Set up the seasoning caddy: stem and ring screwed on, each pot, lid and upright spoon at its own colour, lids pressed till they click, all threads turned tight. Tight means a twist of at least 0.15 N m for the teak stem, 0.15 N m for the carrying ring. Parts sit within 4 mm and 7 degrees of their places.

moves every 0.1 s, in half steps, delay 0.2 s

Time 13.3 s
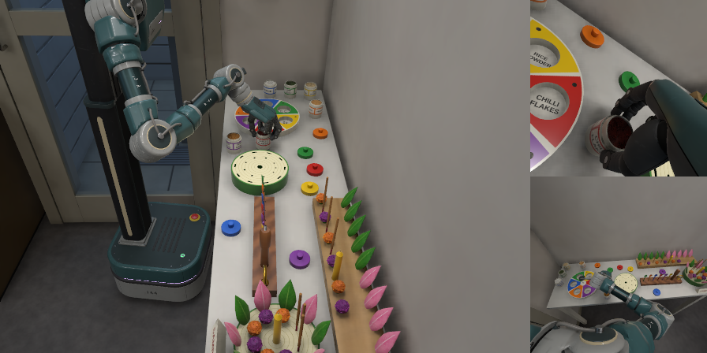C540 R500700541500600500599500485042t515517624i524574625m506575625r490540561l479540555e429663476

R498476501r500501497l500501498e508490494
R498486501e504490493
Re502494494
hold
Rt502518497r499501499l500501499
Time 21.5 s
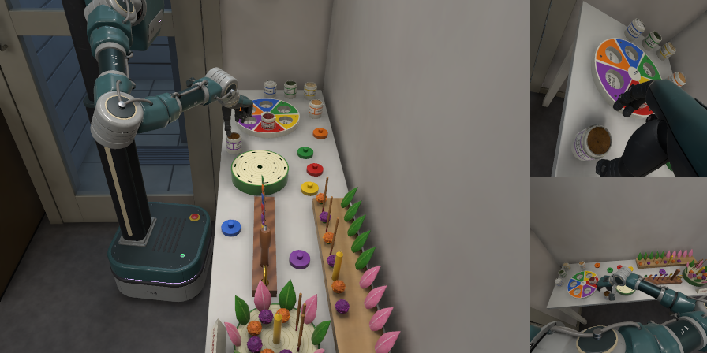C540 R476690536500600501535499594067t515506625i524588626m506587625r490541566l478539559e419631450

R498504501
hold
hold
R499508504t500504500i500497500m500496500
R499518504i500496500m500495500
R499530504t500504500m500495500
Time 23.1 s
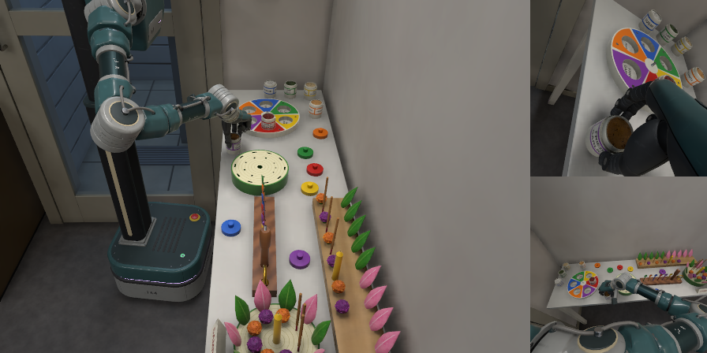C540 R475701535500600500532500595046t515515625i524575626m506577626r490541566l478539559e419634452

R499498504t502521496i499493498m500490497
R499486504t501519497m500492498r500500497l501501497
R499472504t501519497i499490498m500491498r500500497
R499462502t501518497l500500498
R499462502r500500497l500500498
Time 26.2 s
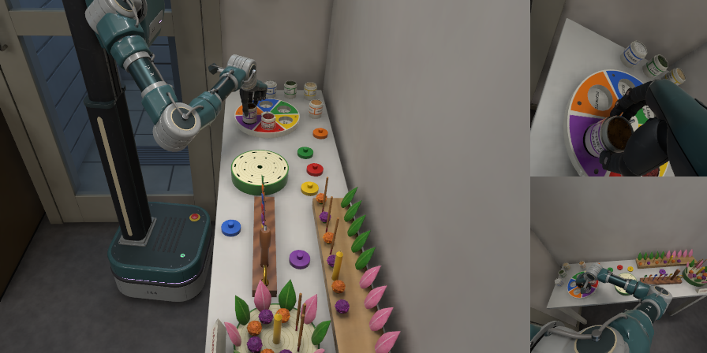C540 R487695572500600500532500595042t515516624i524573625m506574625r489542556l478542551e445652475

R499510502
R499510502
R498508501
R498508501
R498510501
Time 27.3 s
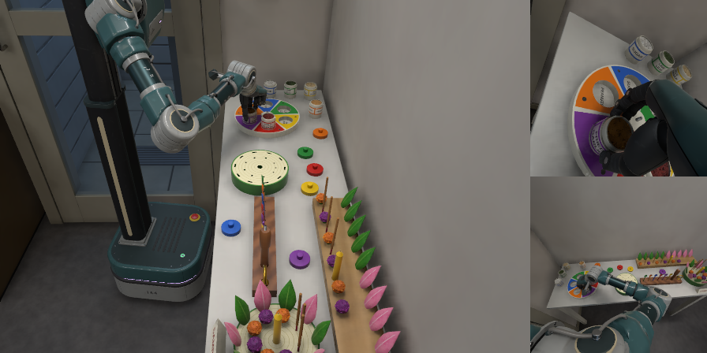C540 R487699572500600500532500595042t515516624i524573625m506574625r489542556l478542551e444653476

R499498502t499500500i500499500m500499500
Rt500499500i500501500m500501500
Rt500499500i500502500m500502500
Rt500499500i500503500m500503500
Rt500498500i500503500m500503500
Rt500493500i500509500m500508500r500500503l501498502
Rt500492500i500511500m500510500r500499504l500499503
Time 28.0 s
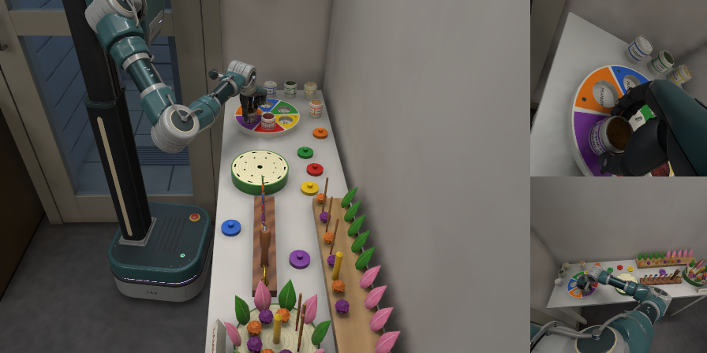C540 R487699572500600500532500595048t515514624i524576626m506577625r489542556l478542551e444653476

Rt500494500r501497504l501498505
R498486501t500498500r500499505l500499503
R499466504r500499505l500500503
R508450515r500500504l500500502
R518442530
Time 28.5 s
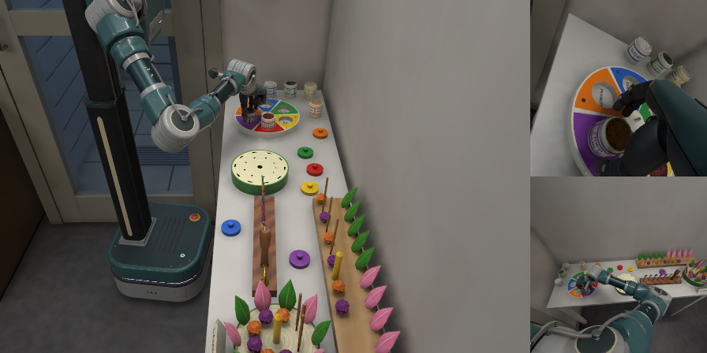C540 R487697572500600500532500595066t515506624i524587626m507587625r490540562l478540556e444653475

R533456553r500500502l501500501
R548478572r500500501l501500501
R555494582
R555498582
R554500582l500499501
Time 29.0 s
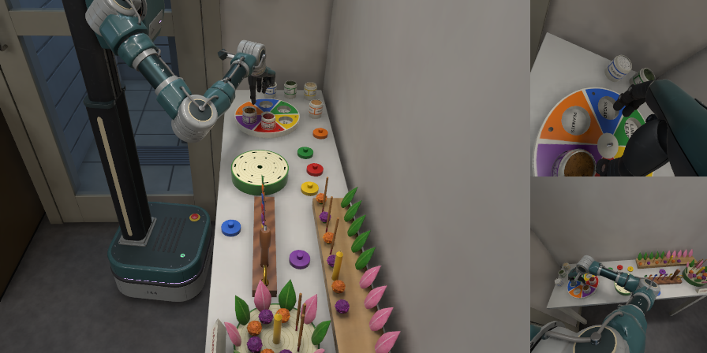C540 R496687584500600500532500595066t515506624i524587626m507587625r490540566l479540558e455651485

R555502582
R555502582
R555502582
R554502582
R554502582
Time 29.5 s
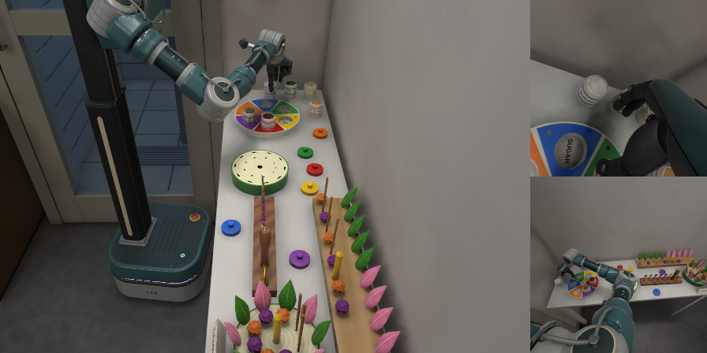C540 R511688606499600500532500595066t515506624i524587626m507587625r490540566l478539559e468651508

R549502574e533460582
R544504565e533446568
R532512542501500498500e524456546
R515522521e512476524
R503518505e506490508
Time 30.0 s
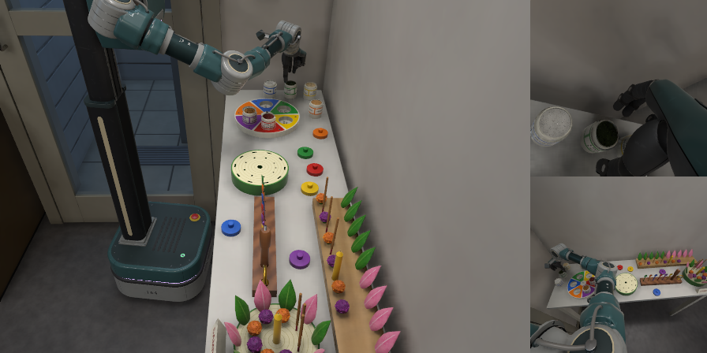C540 R524689626499600500531500595066t515506624i524587626m507587625r490540566l478539559e477640532

hold
R498500499
hold
Rt500501500i500499500m500498500
R496508499t500505500i500495500m500495500
R497518497e501500498
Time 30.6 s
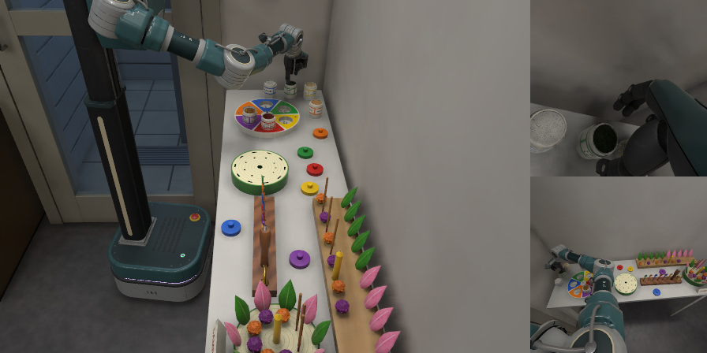C540 R525692627500600500532500595066t515506624i524587626m507587625r490540566l478539559e477639533

R497530495t500504500i500495500m500495500e502496499
R499534498t500504500i500495500m500495500e499500504
R498536499t500504500i500495500m500495500
R498530501t500504500i500495500m500495500
R498516499t500504500i500495500m500495500
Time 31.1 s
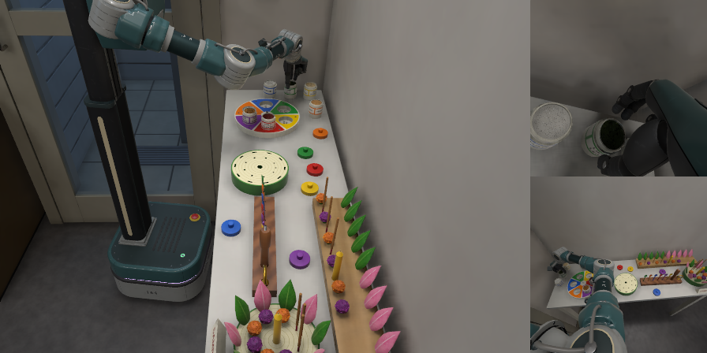C540 R525698626500600500532500595052t515512625i524580626m506580625r490540566l478539559e477639533

R498504499t500504500i500495500m500495500
Rt500504500i500494500m500500499
Rt500501500i499499500m500499500
Rt500509499i499497499m500496499r500500499l500500499
Rt501515497i499494498m500492498r500500497l501500497
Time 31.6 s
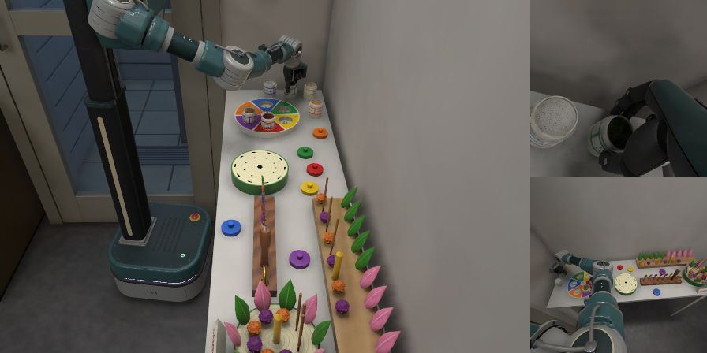C540 R525702626500600500532500595044t515515625i524574626m506575625r490540566l478539559e476640534

Rt501518497i499491499m500491498
Ri499492499r500500497l501501497
R498488501t501518497i499490499m499490498r500500497l501501497
R498474501
R498462501i499491498r500500497l500500498e513474491
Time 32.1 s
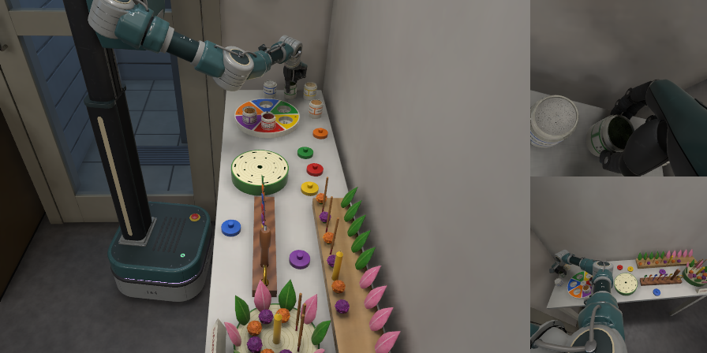C540 R525702626500600500532500595042t515517624i524574626m507574625r490540563l479539556e476641534

R498458499e517464490
R498470499r500501497l500500498e514472494
hold
hold
R498498501r500501498l500501499
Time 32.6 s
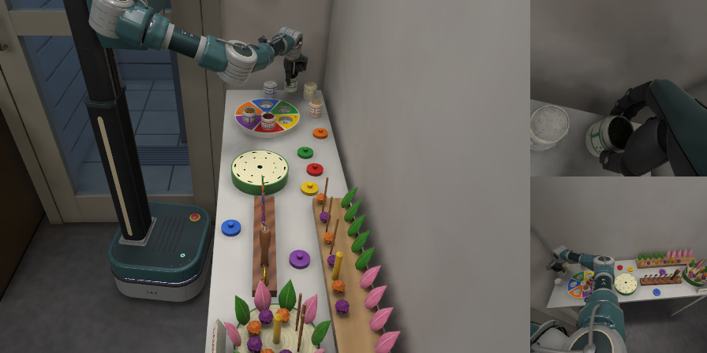C540 R525694626500600500532500595042t515517624i524573625m506574625r490540559l479540553e479635532

R498498499
R494496486
R489494466r499502499l500501499
R485492444
R482490426
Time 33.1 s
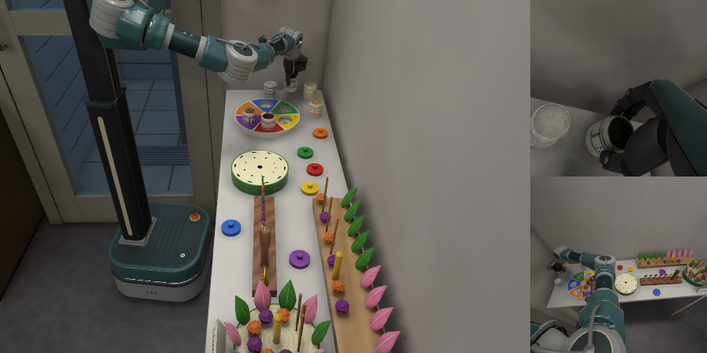C540 R524693624500600500532500595042t515517624i524573625m506574625r490541556l478541551e480634530

R477488412
R475488405e484492404
R476490410e480490411
R479494421e479492427
R484506446
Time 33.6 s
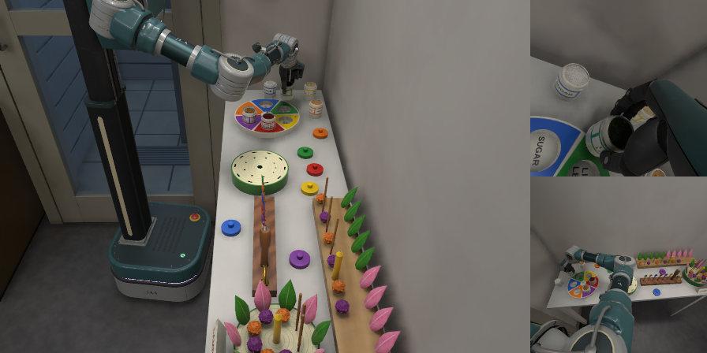C540 R520691603500600500532500595042t515517624i524573625m506574625r490543556l478542551e477634509

R490518468
R495516488
hold
hold
hold
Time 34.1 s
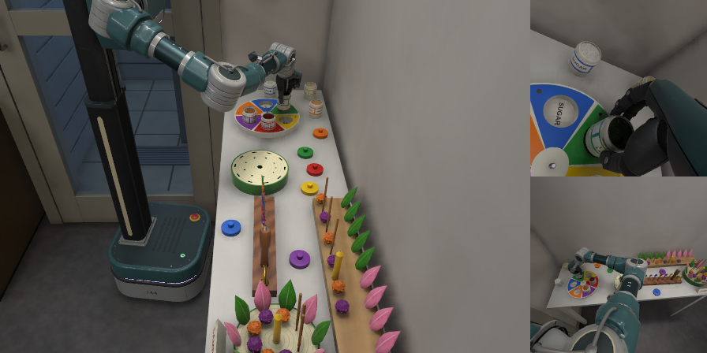C540 R517693592500600500532500595042t515517624i524573625m506574625r490543556l478542551e473634496

R498500501
R499502504
R499506504
R499508504
R499510502
R499508502
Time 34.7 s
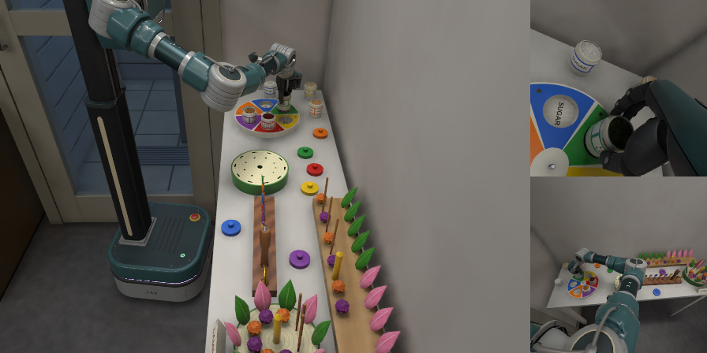C540 R517694592500600500531500595042t515517624i524573625m506574625r490543556l478542551e473635497

R498508501t500518496m501491497
R498510501
R498510501
R498510501
R499508502
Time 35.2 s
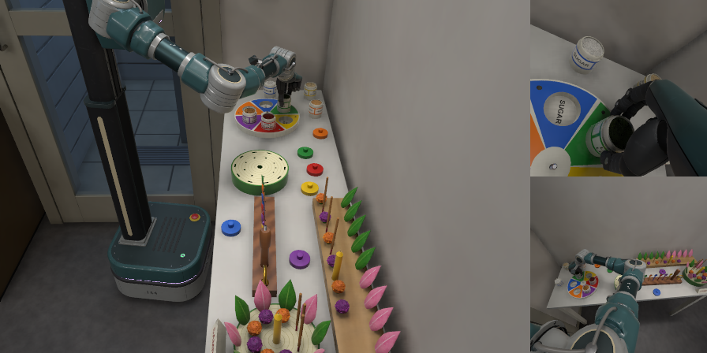C540 R518697592500600500532500595042t514517624i524573625m507574625r490543556l478542551e472636497

R498510501
R498508501
hold
hold
hold
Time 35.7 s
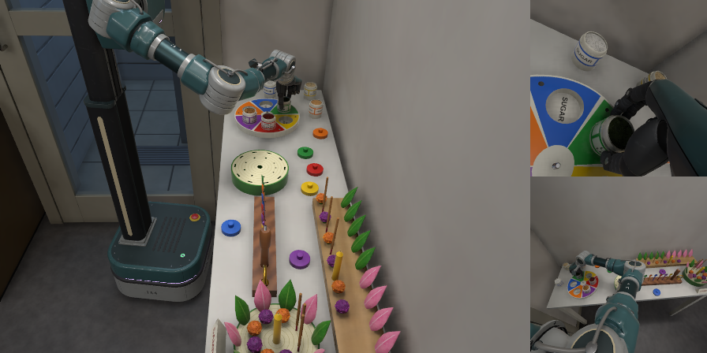C540 R518699592500600500532500595042t514517624i524573625m507574625r490543556l478542551e472637498

Rt501511499i499495499m500495499
Rt500502500i500499500m500499500
R499496502t500499500i500501500m500501500
Rt500499500i500502500m500501500
Rt500498500i500502500m500502500
Rt500498500i500503500m500502500
Rt500494500i500508500m500508500r500498502l500499502
Rt501492500i500511500m500511500r500499504l500499503
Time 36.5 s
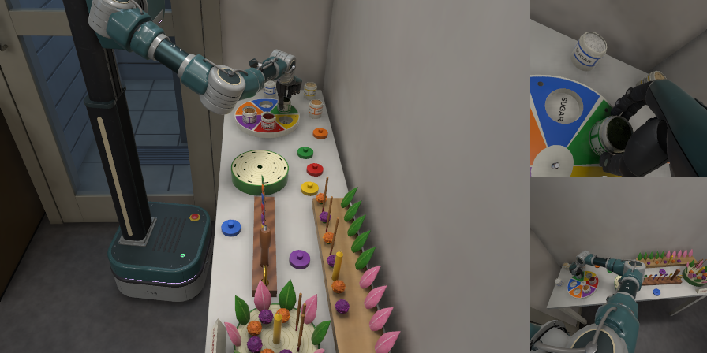C540 R518699592500600500532500595047t514514624i524576625m507576626r490543556l478542551e472637498

R498500501t501494500r500497505l501498506
Rr500499506l500499504
Rr500500504l500500502
R499494502r500500504l500500502
R501476502r500500502
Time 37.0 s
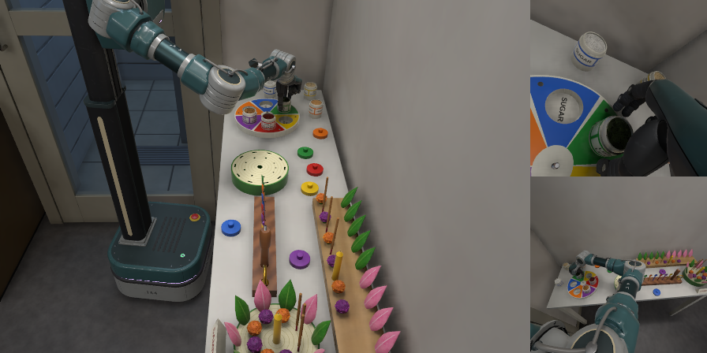C540 R518699592500600500532500595065t515506624i524587625m507587626r490540561l478540556e472637498

R512456501501498498500r500500502
R533446501499494496500l501500501
R556452499498490493500r500500501l501500501
R579468500496484491500
R588490498497482489500l500500501
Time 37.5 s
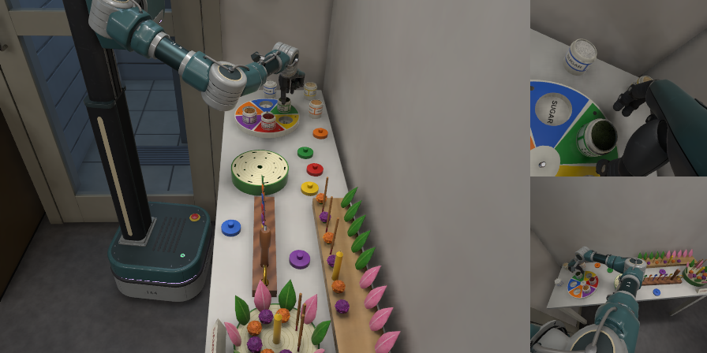C540 R521692592501600500530499595066t515506624i524587625m507588626r490541565l478540558e474634498

R584502497497484489500
R567512498496488491500
R542520499498492493500
R521522500
hold
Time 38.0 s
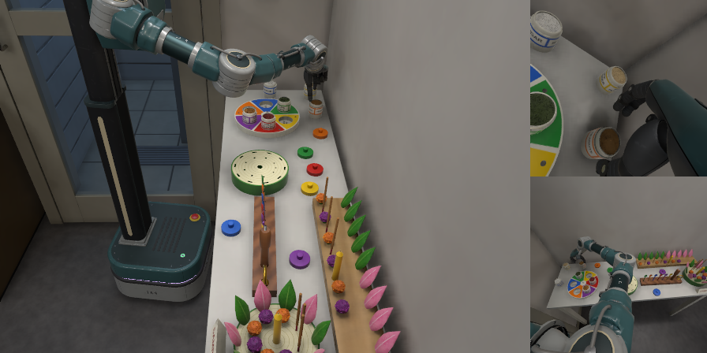C540 R544689591510599498516500599066t515506624i524587625m507588626r490540566l478540559e479632512

hold
hold
R499510504t500502500i500498500m499498500e502498507
R501520504t500506500i500495500m499495500
R499530504
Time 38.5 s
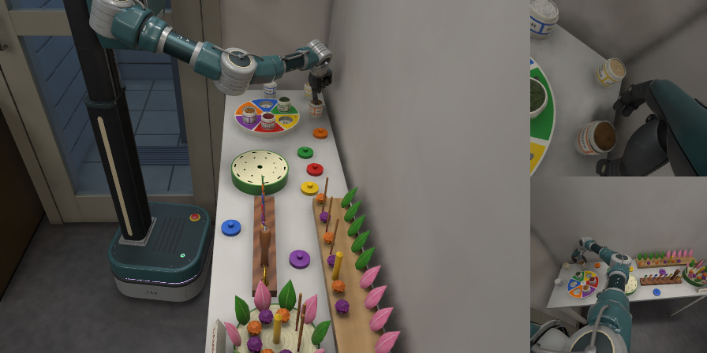C540 R546692591511599499515500599066t515506624i524587625m507588626r490540566l478540559e479633513

R498536501t500505500i500495500m500495500
R498534501t500504500i500495500m500495500
R498528501t500504500i500495500m500495500
R498516501t500504500i500495500m500494500
Rt500504500i500495500m500494500
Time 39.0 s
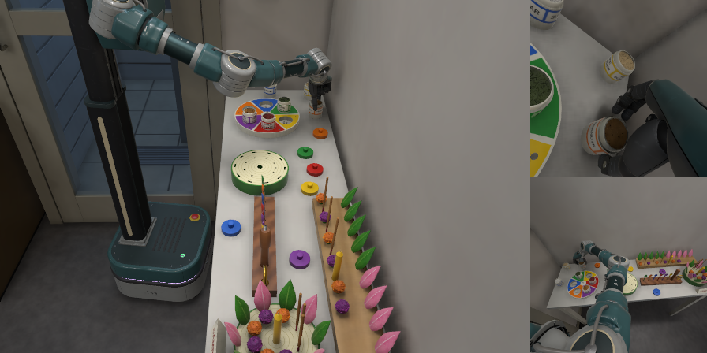C540 R546700591511599499515500599051t515513624i524579625m506580626r490540566l478540559e478636517

Rt500504500i500495500m500494500
Rt500499500i500495500m500500499
Rt500506500i499498500m500497499
Rt501513498i499496499m500494498r500500497l501500498
Rt501520497i499493499m500492498
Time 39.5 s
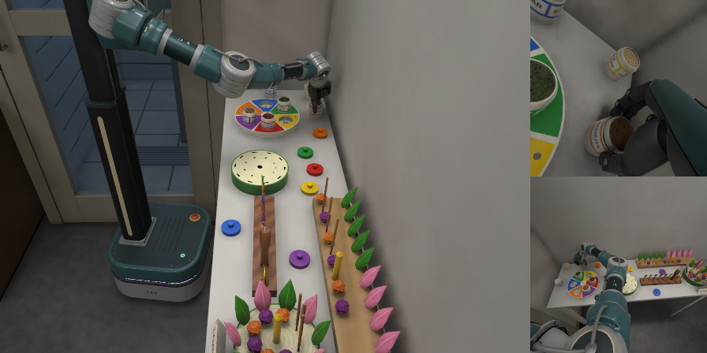C540 R546702591511599499515500599045t515515625i524574626m506575625r490540566l478540559e478637517

R498496501t501518497i499492498m500492498r500500497l501500497
R497484503t501518496i499490498m500490497r500500497
R497468503t501518497l501500498
R498444501m500490498r500500497l500500498
R498428499
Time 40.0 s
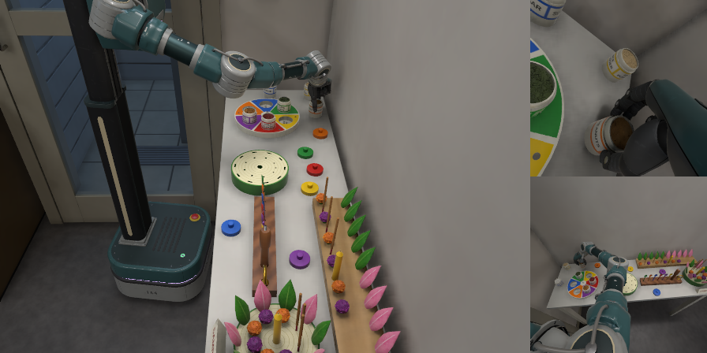C540 R546700591511599499515500599042t515517624i524574625m506574625r490540562l479540556e478636516

R499432502r500501497l500500498
R497452503e508472494
R498476501i499491498r500501497l500501498
hold
hold
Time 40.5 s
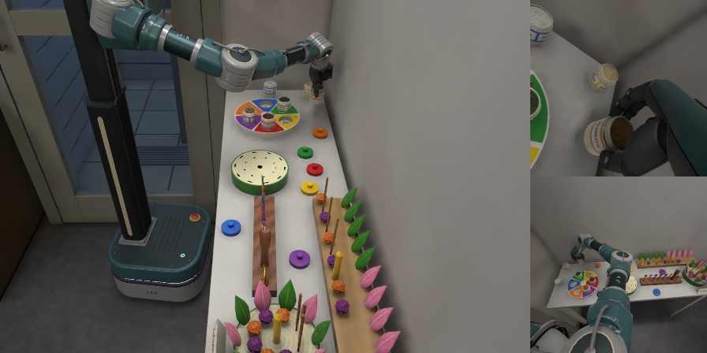C540 R546685591512599498515500599042t515517624i524573625m506574626r490541558l479540553e480629512

Rr500501499l500501499
R495496503
R485486502
R472476502499504498500
R448478502499508498500
R425486501500512500500
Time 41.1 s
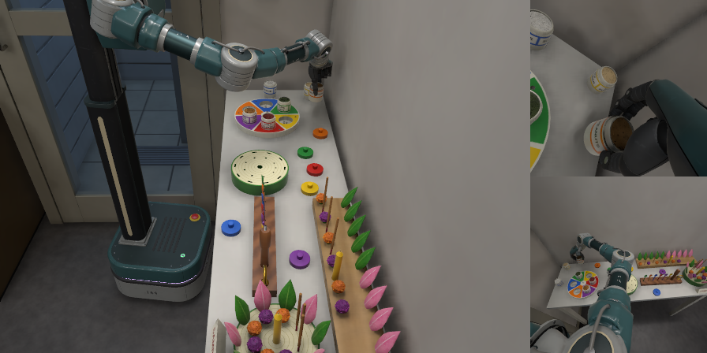C540 R544683591511599498515500599042t515517624i524573625m506574626r490542556l478542551e480628511

R408494501502516501500
R400498500500516500500e481496444
R398498502500518500500
R399498502499518502500
R399500502499518502500
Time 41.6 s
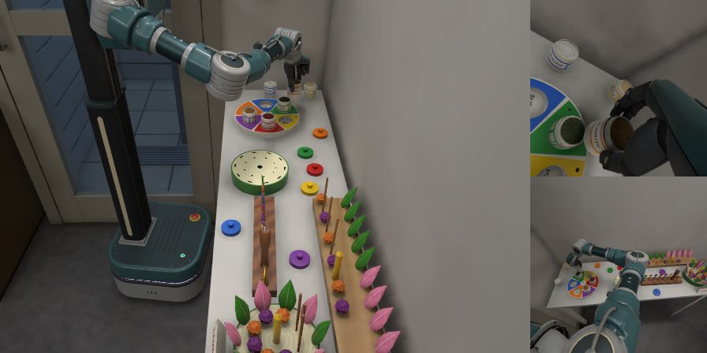C540 R520681590512599497529500596042t515517624i524573625m506574626r490542556l478542551e475627494

R399504502499516502500
R399512502499516502500
R404522502500516500500
R420536502500514500500
R441546502500510500500
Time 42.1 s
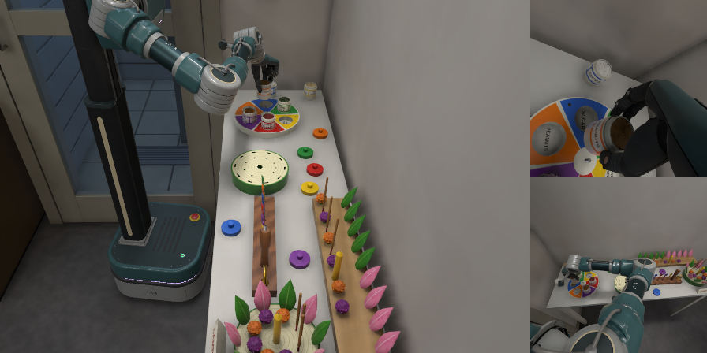C540 R494683590511599495544500590042t515517624i524573625m506574626r490542556l478542551e469635488

R466544503
R483536501499500502500
R495520503e498502499
hold
hold
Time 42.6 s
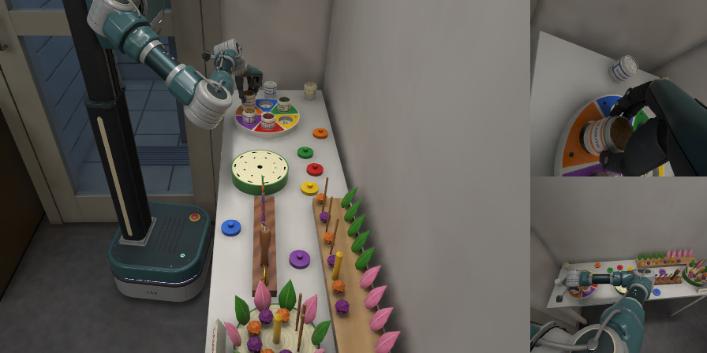C540 R486693589510599494548500588042t515517624i524573625m506574626r490542556l478542551e464642488

R498500501
hold
R499502504
R499504504
R499508504
R499508504
R497508503
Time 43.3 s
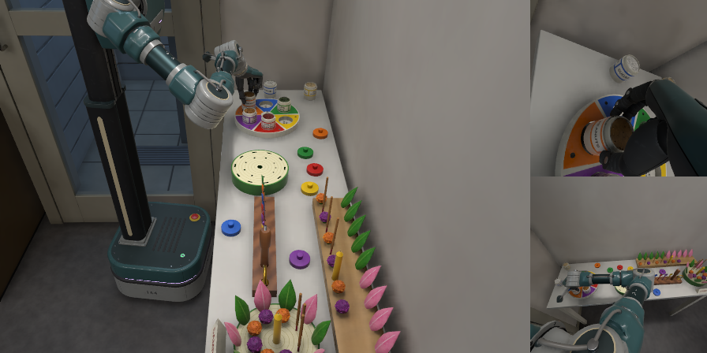C540 R486694590510599494548500588042t515517624i524573625m506574626r490542556l478542551e464642488

R498510501
R498510501
R499510502
R498498501
hold
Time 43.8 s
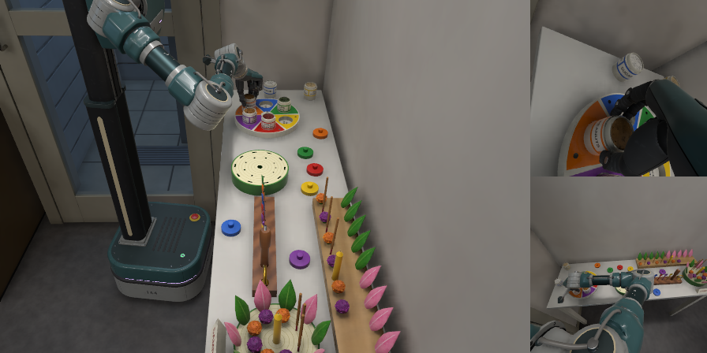C540 R486696590510599495547500588042t515517624i524573625m506574626r490542556l478542551e464643488

hold
hold
R499500502
hold
hold
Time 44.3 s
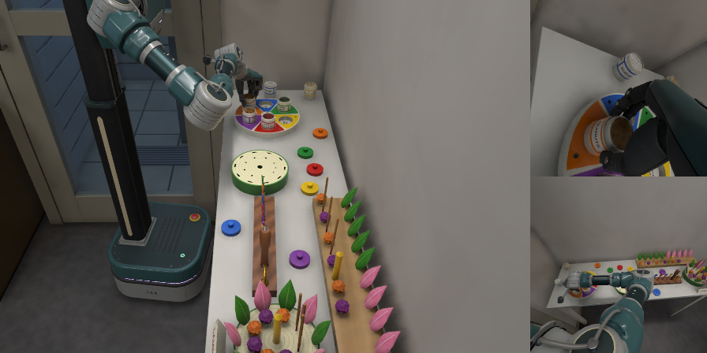C540 R486696590510599494548500588042t515517624i524573625m506574626r490542556l478542551e464643488

R498502501
R498504501
R498504501
R498504501
R498506501
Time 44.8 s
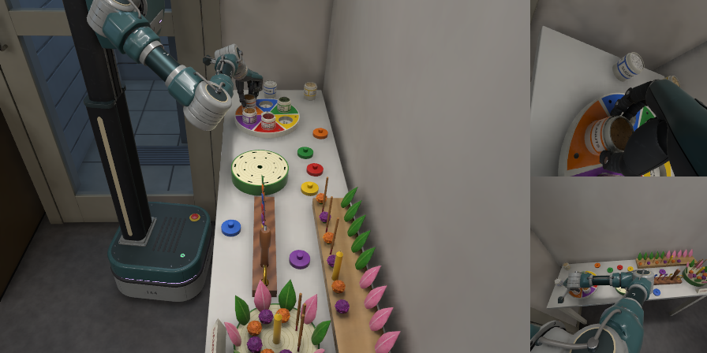C540 R486697590510599495547500588042t515517624i524573625m506574626r490542556l478542551e463644488

R498510501
R498510501
R498510501
R498506501
hold
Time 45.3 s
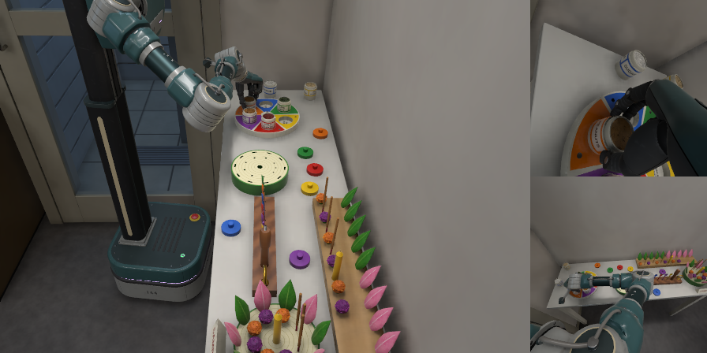C540 R486699590510599495548500588042t515517624i524573625m506574626r490542556l478542551e463645488

hold
Rt500511499i499495500m500495499r500501500
R498498501t500501500i500499500m500499500r500500499
Rt500499500i500501500m500501500r500499500
Rt500498500i500501500m500501500r500499500
Rt500498500i500502500m500502500
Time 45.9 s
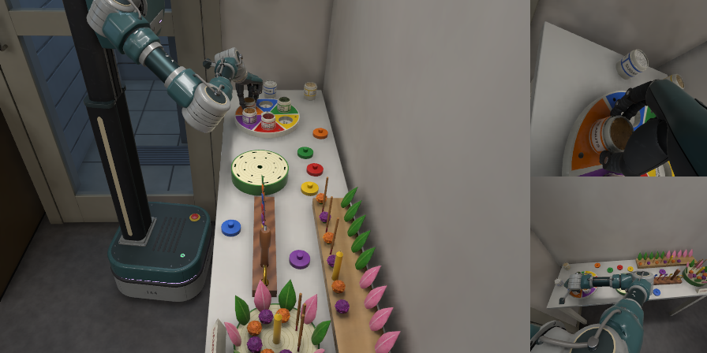C540 R486699590510599495547500588044t515516625i524574626m506575626r490542556l478542551e462645488

Rt500497500i500502500m500502500
Rt500493499i500508499m500509499r500500503l500499502
Rt500492499i500511499m500511499r500499503l501497503
R499494502t500494500i500509500m500508500r500499507l501498505
R501476504m500503500l500499503
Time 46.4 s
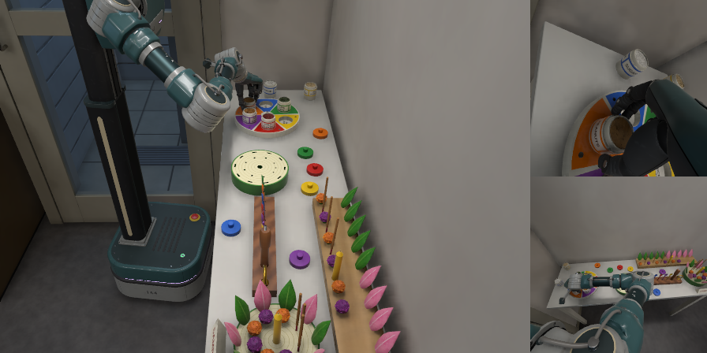C540 R486699590510599494548500588059t515509624i524583625m506584625r490541558l478540553e462645488

R505460512r500499503l500500502
R518456538501500502500r500500502l500500502
R533462566503500505500r500500502
R546470586504500507500
R550478595504500507500i499500500r499500502l501500502e544484585
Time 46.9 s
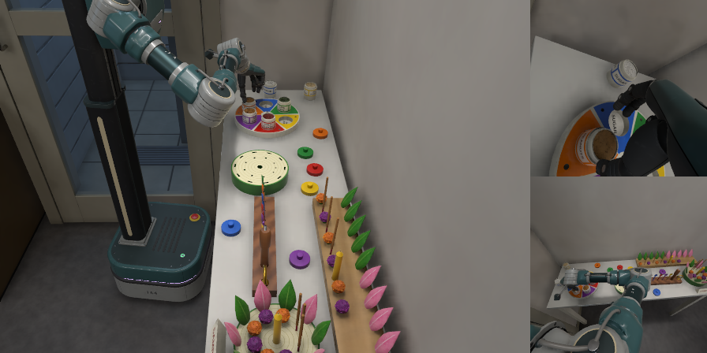C540 R490691597508600496548500588066t515506624i524588625m506587625r491540564l478539557e468642495

R551478598504500507500
R550482593505500505500r500500501
R543496581505500505500l500500501
R534512564
R519528535501500502500
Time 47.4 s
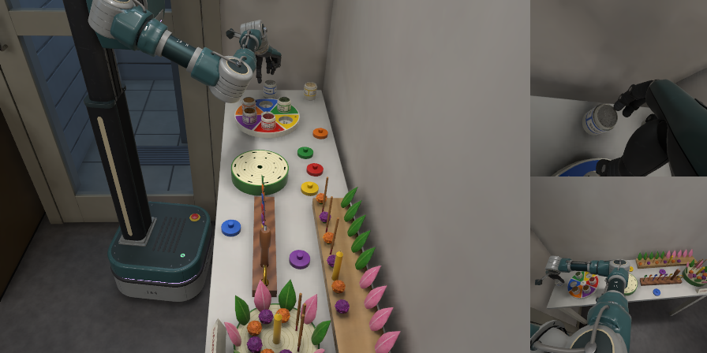C540 R502687621501600499547501588066t515506624i523588625m506587625r490540566l479539559e477639518

R505532512502500501500
R498522499
hold
hold
hold
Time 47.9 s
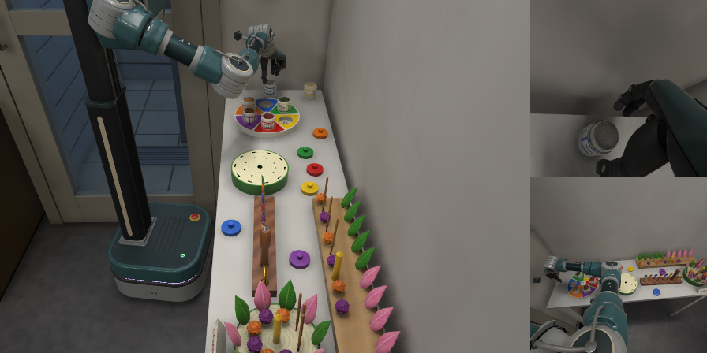C540 R505692626500600500547500588066t515506624i523588625m506587625r490540566l479539560e476641523

R499508504t500503500i500497500m500497500
R498520506t500505500i500495500m500495500
R499532504m500495500
R499536502t500504500i500495500m500495500
R498534499t500504500i500495500m500495500e495510503
R498526499t500504500i500495500m500495500
